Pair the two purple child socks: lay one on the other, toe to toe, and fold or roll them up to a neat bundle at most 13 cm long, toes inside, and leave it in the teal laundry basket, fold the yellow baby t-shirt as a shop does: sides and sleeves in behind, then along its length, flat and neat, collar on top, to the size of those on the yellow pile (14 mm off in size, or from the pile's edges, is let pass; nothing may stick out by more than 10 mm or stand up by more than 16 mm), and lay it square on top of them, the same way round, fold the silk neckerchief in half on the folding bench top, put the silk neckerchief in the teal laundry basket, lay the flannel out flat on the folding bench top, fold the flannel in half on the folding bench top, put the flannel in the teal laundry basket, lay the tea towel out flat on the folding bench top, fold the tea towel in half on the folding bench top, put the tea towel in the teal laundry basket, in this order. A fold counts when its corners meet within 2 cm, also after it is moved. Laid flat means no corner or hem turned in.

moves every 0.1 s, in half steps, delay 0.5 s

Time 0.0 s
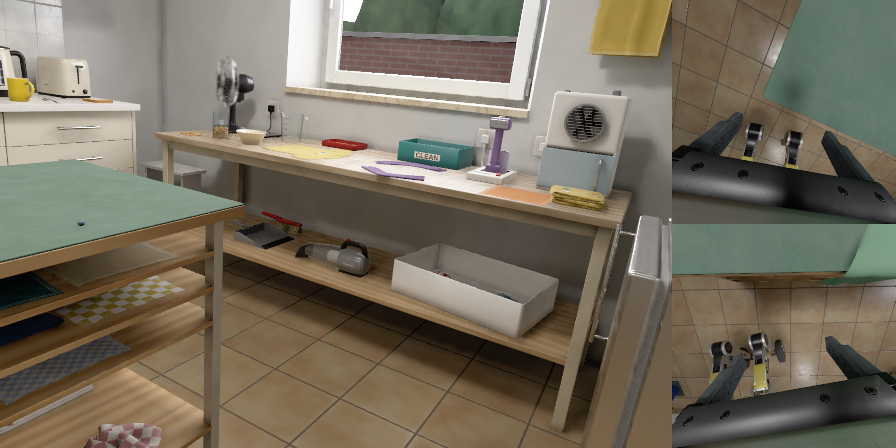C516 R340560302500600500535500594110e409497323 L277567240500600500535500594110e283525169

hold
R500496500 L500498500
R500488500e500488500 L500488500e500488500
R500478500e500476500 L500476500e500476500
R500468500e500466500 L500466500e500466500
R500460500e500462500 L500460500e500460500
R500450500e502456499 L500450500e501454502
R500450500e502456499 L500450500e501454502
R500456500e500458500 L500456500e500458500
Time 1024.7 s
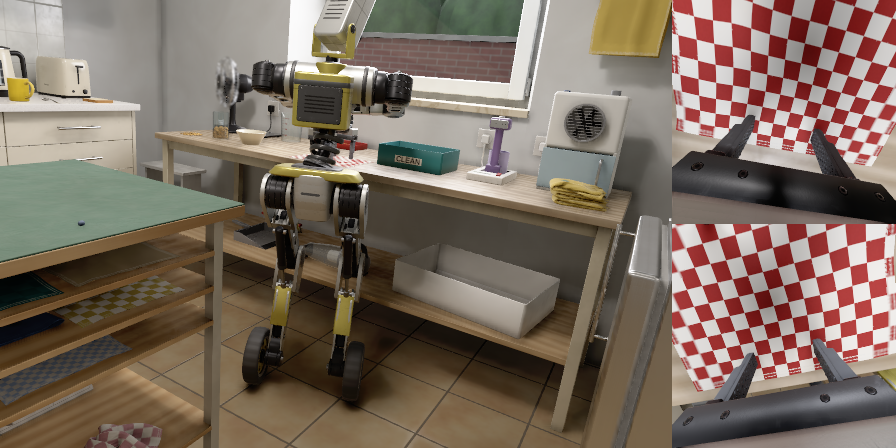C516 R493584774504600507585500447075e559521747 L515584808500600500416500554075e460521763

R500506500500500500497 L500502500500500500497
hold
R500504500500500500497 L500502500500500500497
hold
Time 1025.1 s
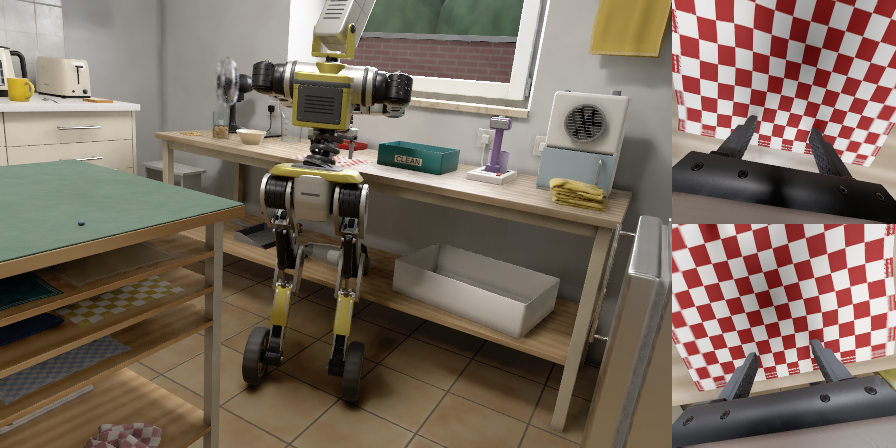C516 R493584774504600507585500447070e559521747 L515584808500600500416500554069e460521763

R502506499500500500497 L501502502500500500497
hold
R502504499500500500497 L500502500500500500497
hold
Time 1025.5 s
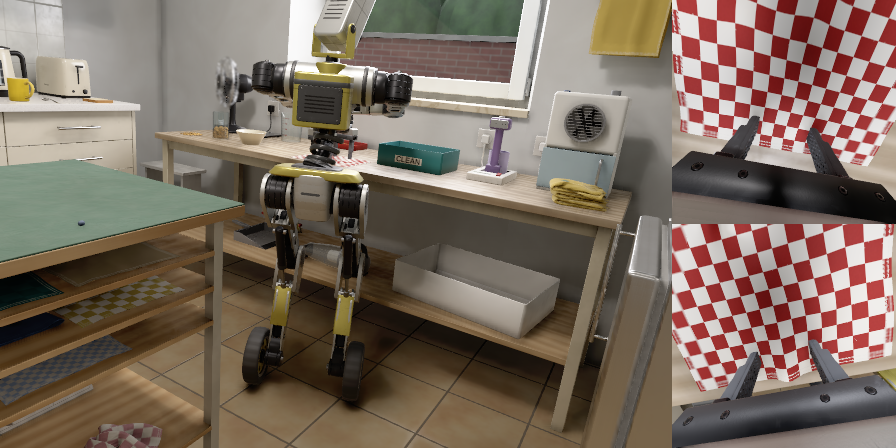C516 R493584774504600507585500447065e559521747 L515584808500600500416500554064e460521763

R500506500500500500497 L498502501500500500497
hold
R500504500500500500497 L500502500500500500497
hold
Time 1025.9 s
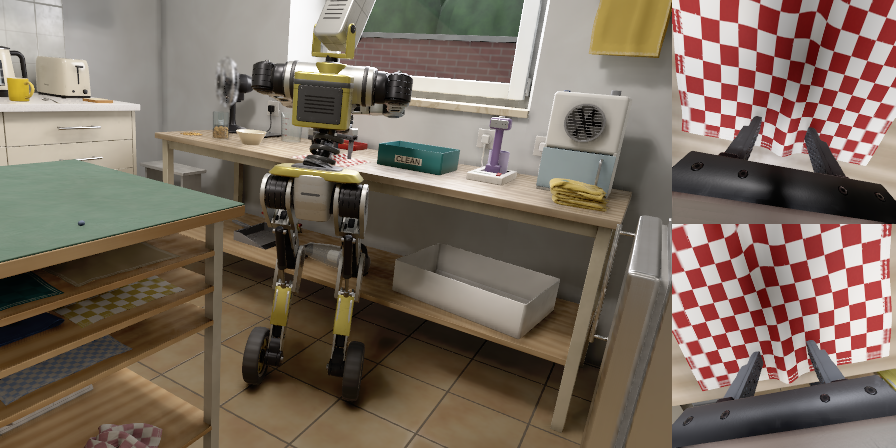C516 R493584774504600507585500447059e559521747 L515584808500600500416500554058e460521763

R500506500500500500497 L500502500498500501497
hold
R500504500500500500497 L500502500500500500497
hold
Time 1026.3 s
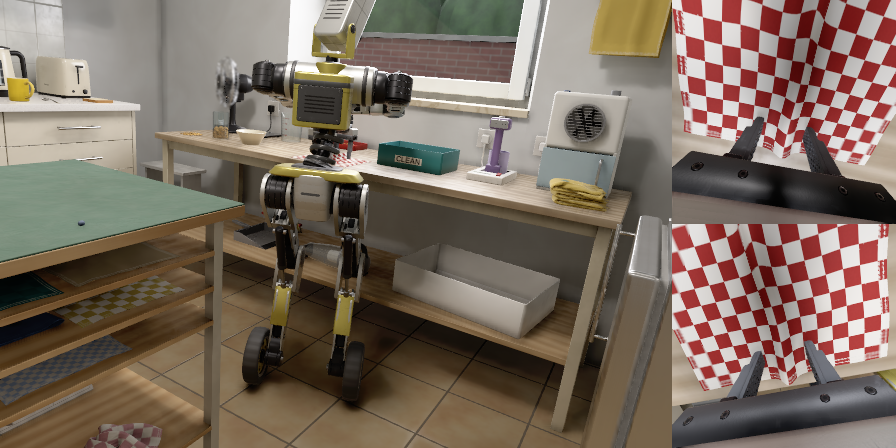C516 R493584774504600507585500447054e559521747 L515584808500600500416500554052e460521763

R500506500500500500497 L500504500500500500497
hold
R502504499500500500497 L500502500500500500497
hold
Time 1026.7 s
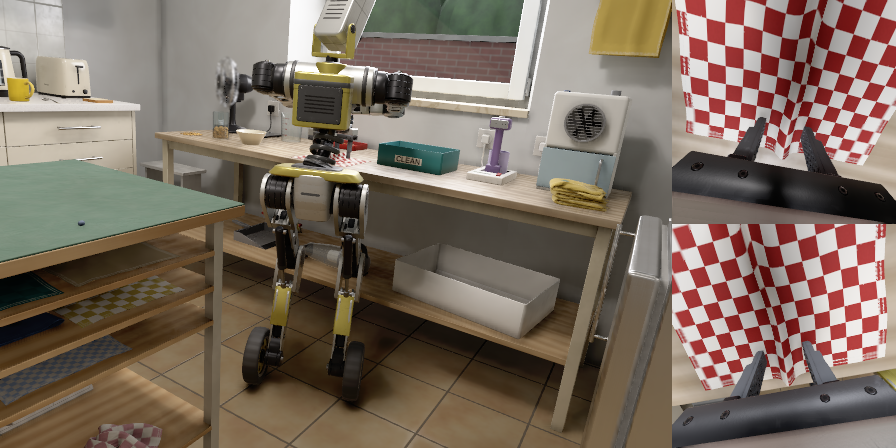C516 R493584774504600507585500447048e559521747 L515584808500600500416500554046e460521763

R500506500499500498497 L500502503500500500497
hold
R502504499500500500497 L500502500500500500497
hold
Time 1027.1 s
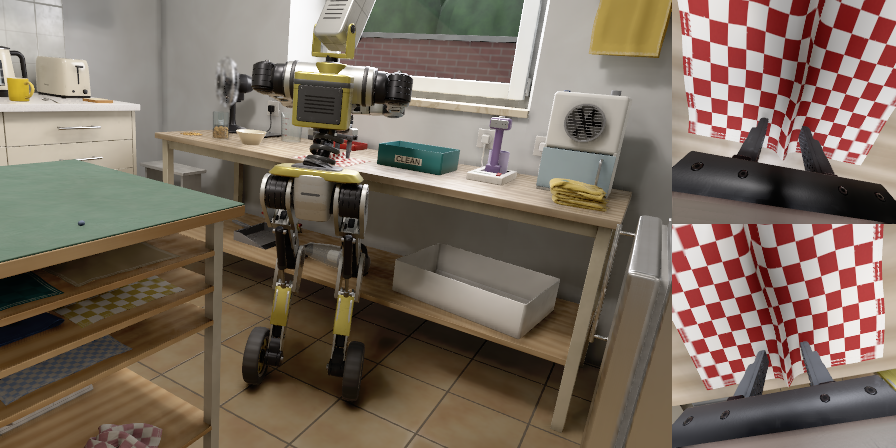C516 R493584774504600507585500447043e559521747 L515584808500600500416500554041e460521763

R502506499500500500497 L500502500500500500497
hold
R500504500500500500497 L500502500498500501497
hold
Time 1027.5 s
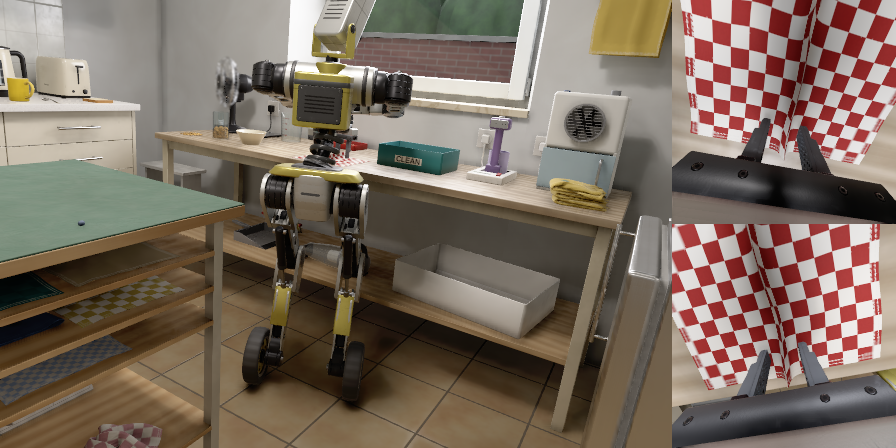C516 R493584774504600507585500447037e559521747 L515584808500600500416500554035e460521763

R500506500499502498497 L500502500500500500497
hold
R502504499500500500497 L498504501500500500497
hold
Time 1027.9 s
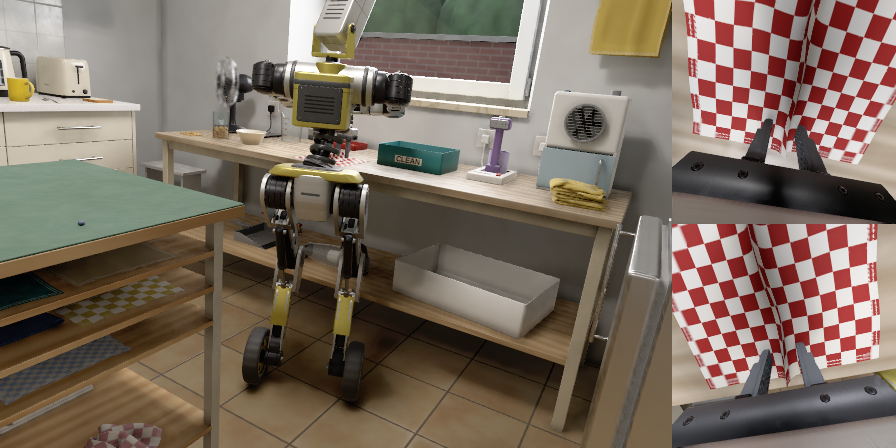C516 R493584774504600507585500447032e559521747 L515584808500600500416500554029e460521763

R502506499500500500497 L500502500500500500497
hold
R500504500500500500497 L498502501500500500497
hold
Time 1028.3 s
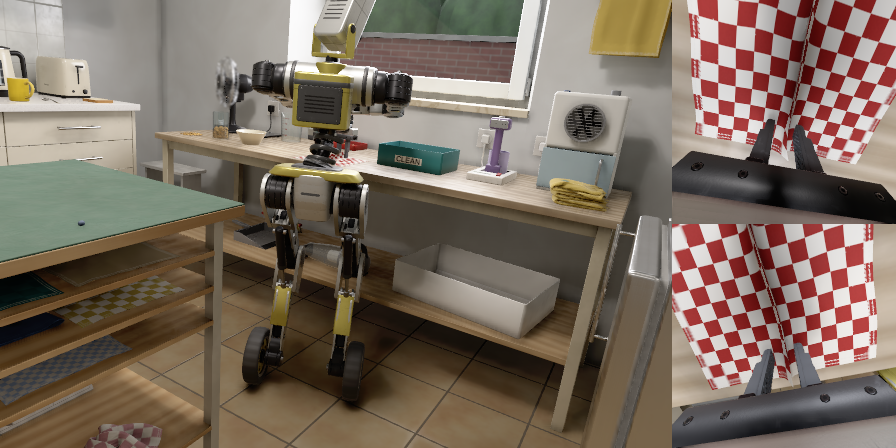C516 R493584774504600507585500447026e559521747 L515584808500600500416500554024e460521763

R500506500499500498497 L498502501500500500497
hold
R500504500500500500497 L501502502500500500497
hold
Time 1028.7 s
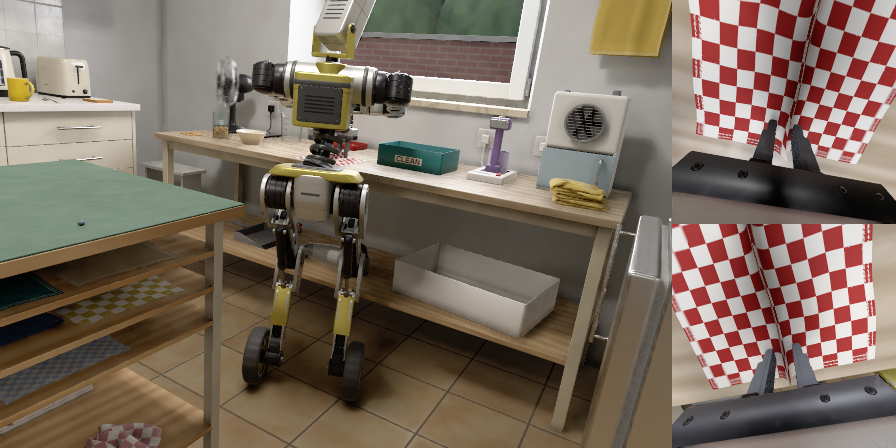C516 R493584774504600507585500447022e559521747 L515584808500600500416500554018e460521763

R502504499500500500497 L500502500498500501497
hold
R502504499502500499497 L500502500500500500497
hold
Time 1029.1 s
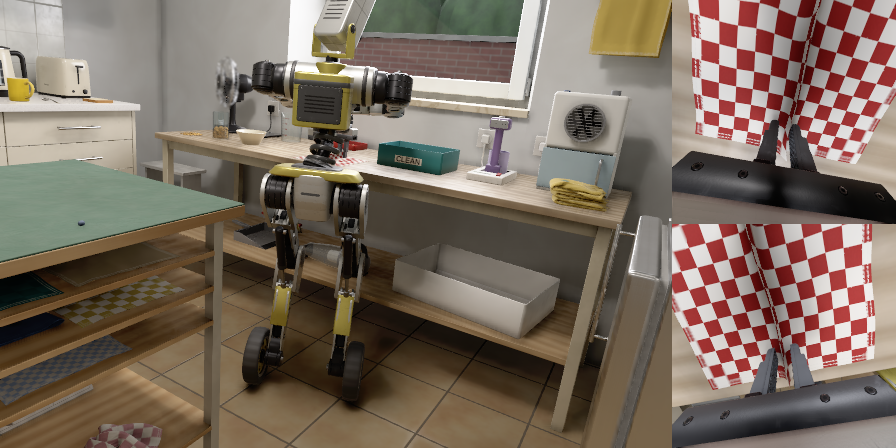C516 R493584774504600507585500447017e558521747 L515584808500600500416500554013e460521763

R500504500500500500497 L500502500500500500497
hold
R500506500499500498497
hold
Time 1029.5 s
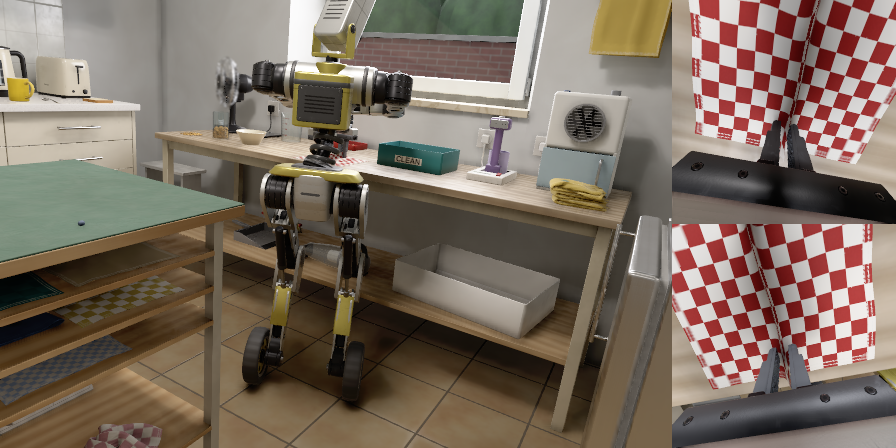C516 R493584774504600507585500447012e559521747 L515584808500600500416500554006e460521763

hold
hold
hold
hold
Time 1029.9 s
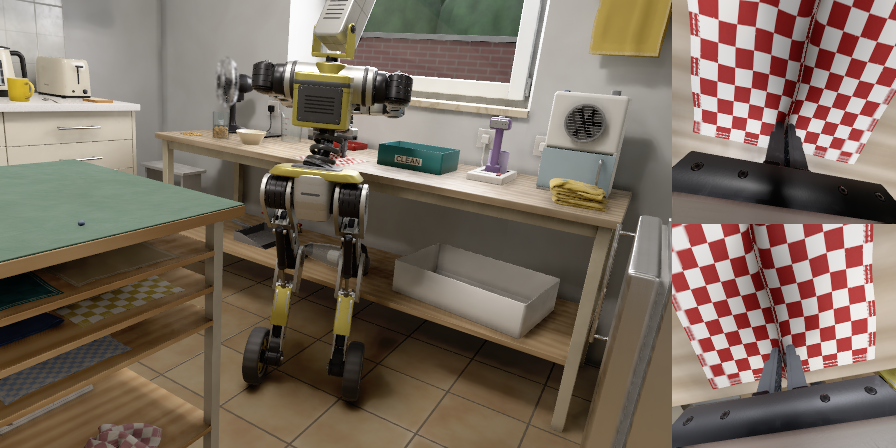C516 R493584774505600507585500447003e558521747 L515584808500600500416500553003e460521763

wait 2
R502496499 L500494500
R500486500 L500484500
R500474500 L501472502
R500466500 L502464499
R500460503 L500460500
R498458501 L498458501
R499458498 L500458500
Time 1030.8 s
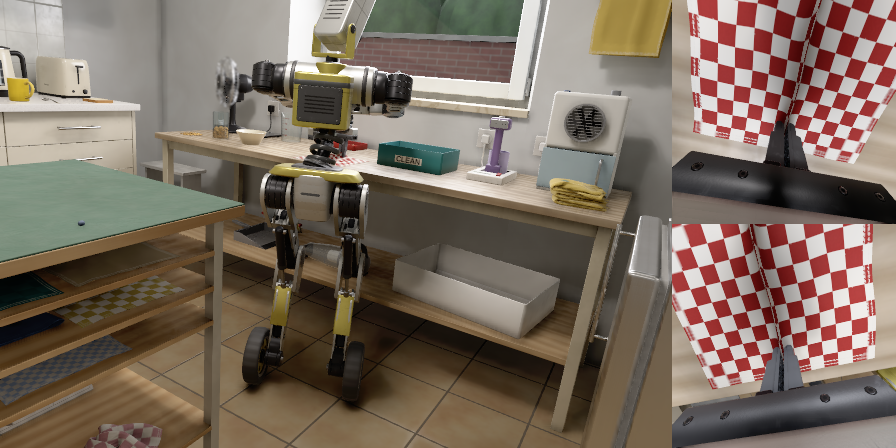C516 R493582774505600507585499447003e558521747 L515582808500600500416500554003e459520763

R500458500 L502458499
R500460500e503474503 L500460500
R498462501 L500462500
R500464500500498500500 L497464500500498500500
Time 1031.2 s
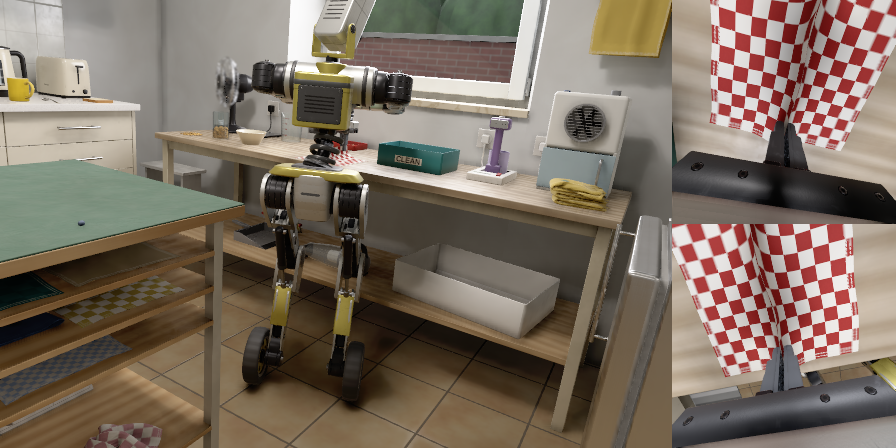C516 R493575774505600507585499447003e559517748 L515574808500600500415500553003e458516764

R502464496500494500500 L494464500500494500500
R504464492500490500500 L492464499500490500500
R505464488500486500500 L487464498500486500500
R507466486500482500500 L483466499500482500500
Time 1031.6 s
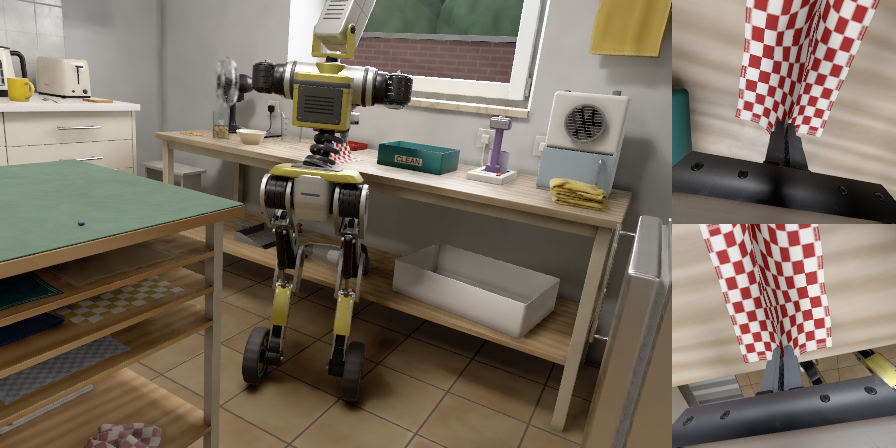C516 R493566774505600507585500447003e559512748 L515566808500600500416500554003e458512765

R508470485500480500500 L480470498500480500500
R507476484500478500500 L480476496498480501500
R507482484500478500500 L479482494498478501500
R509488482497478500500 L477488491500476500500
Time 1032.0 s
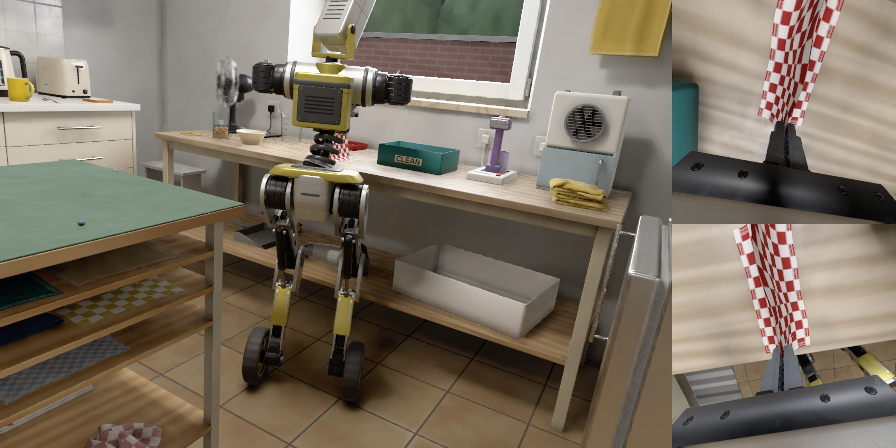C516 R494558772504600508588500453003e560508748 L514558808500600500412500548003e455508766

R509492479497476500500 L474492488500474500500
R509494477500472500500 L470494483499472498500
R511494475500470500500 L466494479500470500500
R509494474500468500500e519492497 L461496476500468500500
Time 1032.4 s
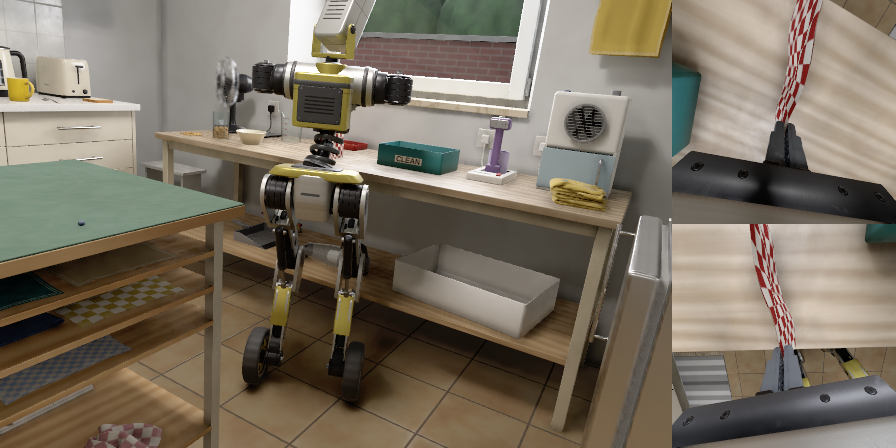C516 R495552768503600508595500469003e563506748 L509552807499600500405500531003e451506766

R509496471497466500500 L461496473498466501500
R509496471497464500500 L459496470498466501500
R509498471498464501500 L459496467500466500500
R509498471500466500500 L459498467500464500500
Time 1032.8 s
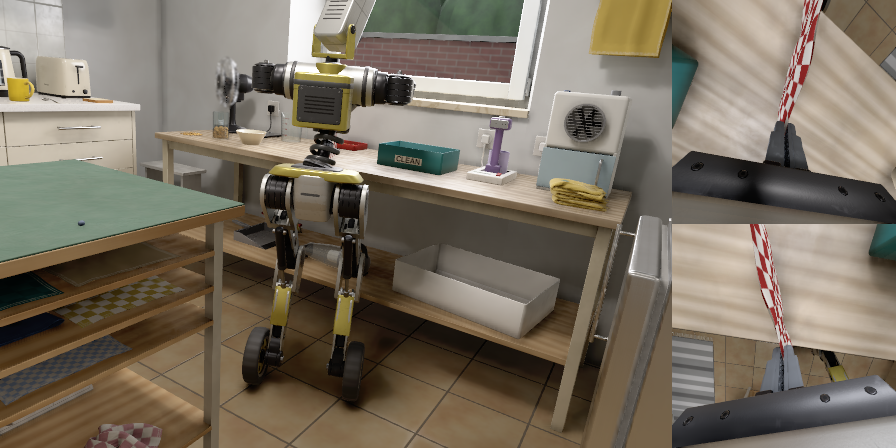C516 R497551764501600508599500487003e567506747 L503550804500600500401500513003e442506767

R507498471499466498500 L460498466498466501500
R505498475499468498500 L463498466498468501500
R503500479497470500500 L467498465500470500500
R502500480497470500500 L469500463499470498500
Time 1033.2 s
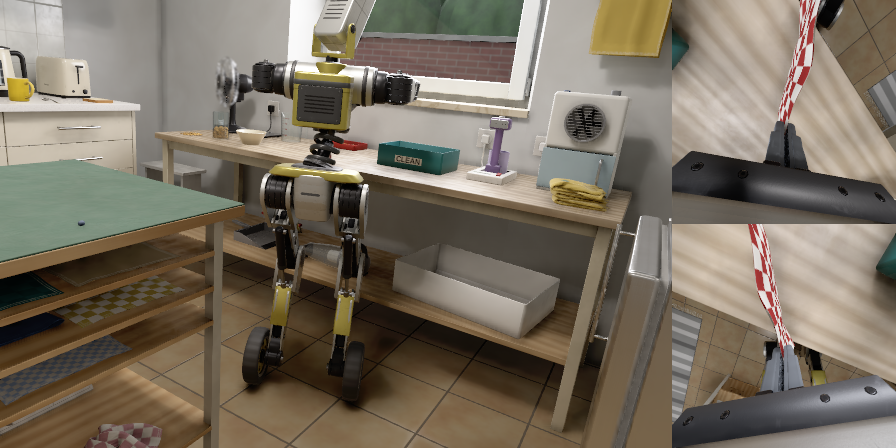C516 R499550757498600507599500517003e571505746 L493549796500600500401500484003e430507766

R502500480499472498500 L470502462499470498500
R500502482499472498500 L468502459500470500500
R500502482499470498500 L467502458498470501500
R499502480499468498500 L467502455497470500500
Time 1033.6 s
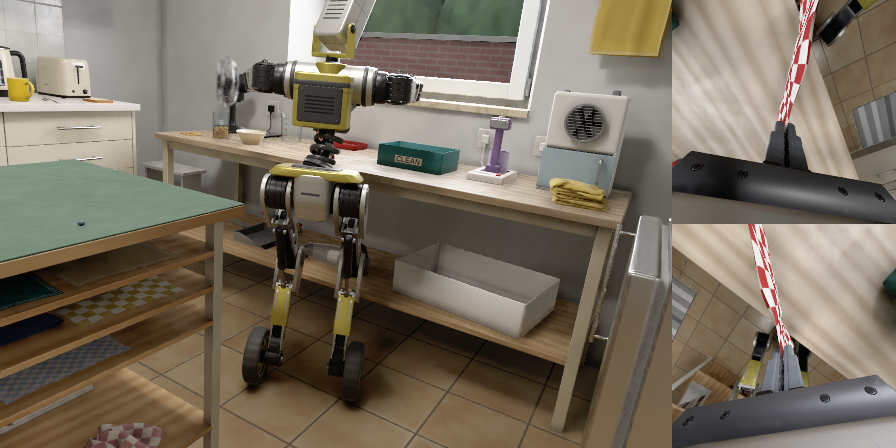C516 R500550752498600506593500537003e573505746 L486549790500600500407500464003e420508763

R497504481499470498500 L467504455499470498500
R497504481499472498500 L467504455500470500500e461496478
R499504483497472500500 L468504456498472501500
R498502486498474501500 L471502459497474500500
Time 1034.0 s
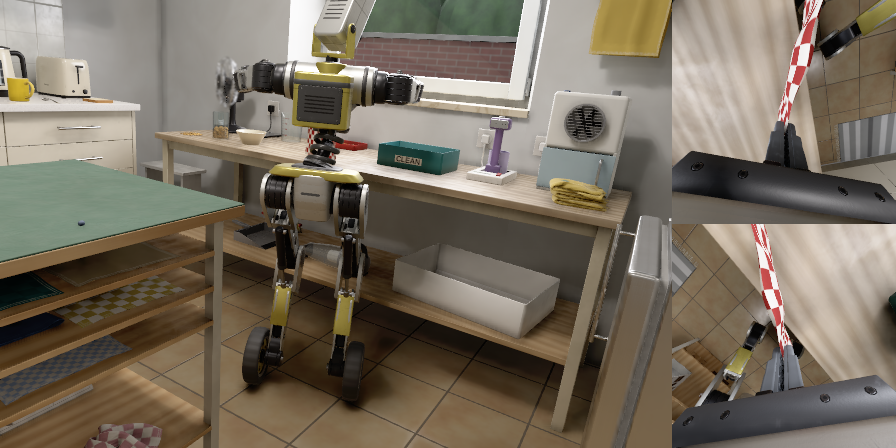C516 R500550748497600505583500556003e573506746 L479550781500600500417500444003e411510760

R498502486500476500500 L473502462499476498500
R498502488499480498500 L477502467499480498500
R499502490499484498500 L480502473498484501500
R500502494500488500500 L487502482498488501500
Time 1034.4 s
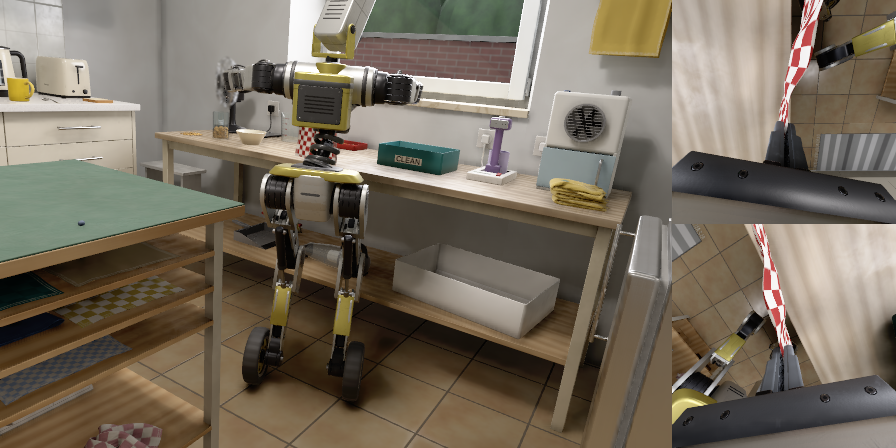C516 R500551744497600503568500573003e573507746 L472550771501600500431500427003e403510755

R499502496500492500500 L492502488500492500500
hold
hold
hold
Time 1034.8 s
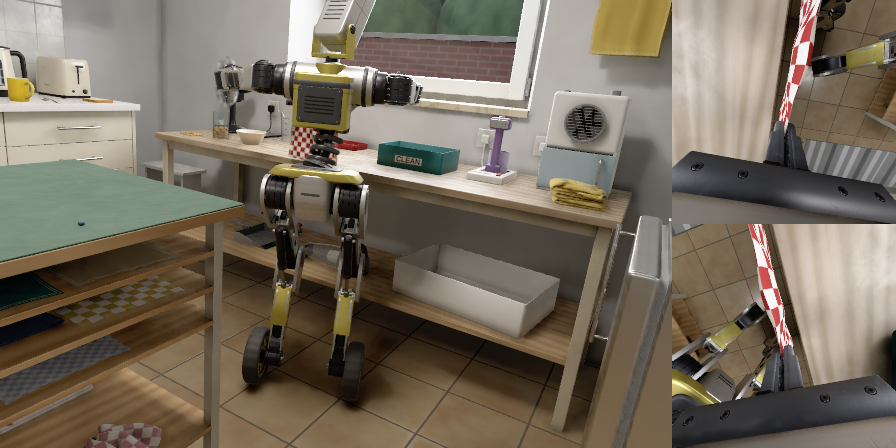C516 R500551742497600502556500583003e572507746 L466551764501600499443500418003e396510751

L500500500
hold
hold
hold
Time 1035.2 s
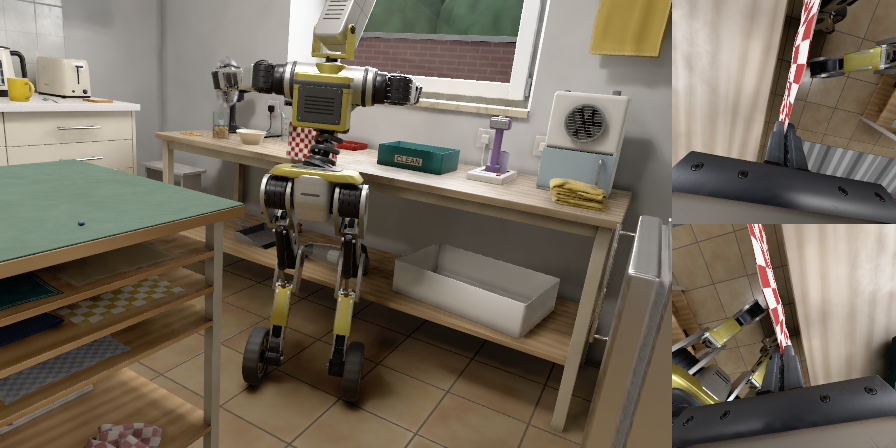C516 R500551741497600502553500585003e572508746 L466551763501600499446500416003e395510750

hold
R500510500 L500510500
R500520500498500501500e506506498 L500520500498500501500
R501528502 L501528502
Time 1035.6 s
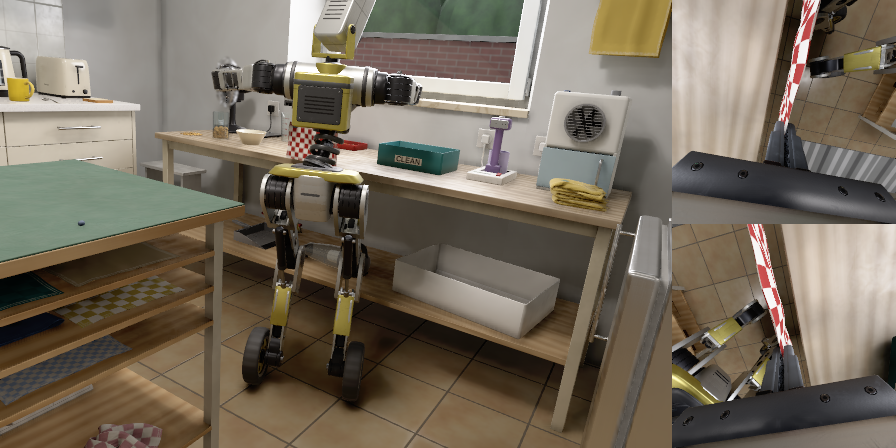C516 R500551741497600502553500585003e572508746 L465551763501600499446500416003e395510750

R501532502498500501500 L503532503497500500500
R501536502497500503500 L500536503496500501500
R503534503497500503500 L500534503497500503500
R504530505496500501500 L503530503497500503500
R504526505494500502500 L504526505497500503500
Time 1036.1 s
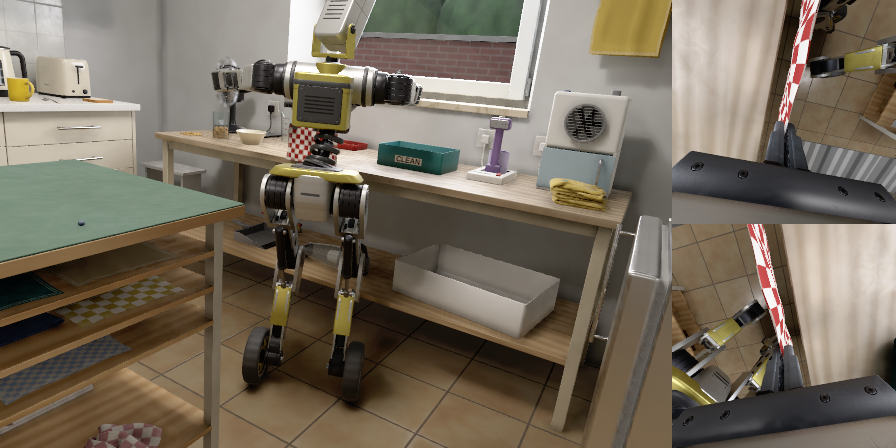C516 R500555741497600501553501585003e573509746 L466554763501600498446499416003e395511750

R504520507495500504500 L505520509495500504500
R508516512495500504500 L508516512495500504500
R513512518495500504500 L511512517494500502500
R515510524494500502500 L514510522494500502500
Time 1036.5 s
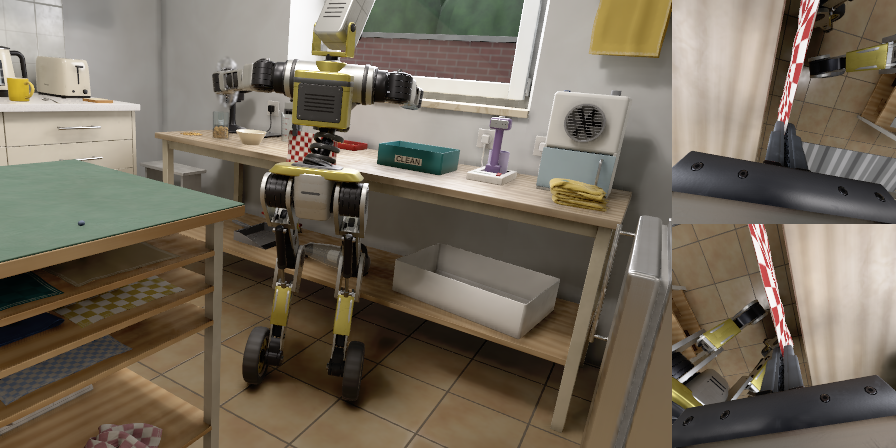C516 R500561742495600499553503585003e575514745 L466561763500600496446496416003e396514750

R516510525494500502500 L518510527495500504500
R517510530494500505500 L519510529494500505500
R519510531494500505500 L519508531494500505500
R519510531494500502500 L519510531494500502500
